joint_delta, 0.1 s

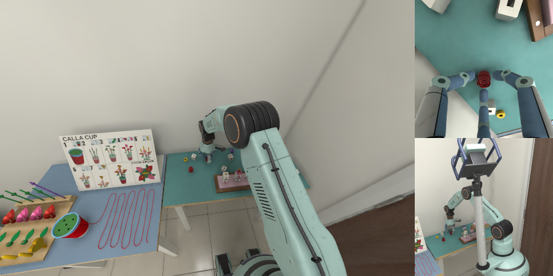R joints -13 46 82 -3 44 -107, 550 130 831, 0 0 -100, -52 86 0, 38, tips 0 -27 146, 23 14 147, -24 14 147. Torso joints 272. Base. Camera 53 199 1523, 69 -9 -72, -13 -99 0

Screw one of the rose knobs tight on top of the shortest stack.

R500500500500500500481t500512500i490494500m510494500 B500500500
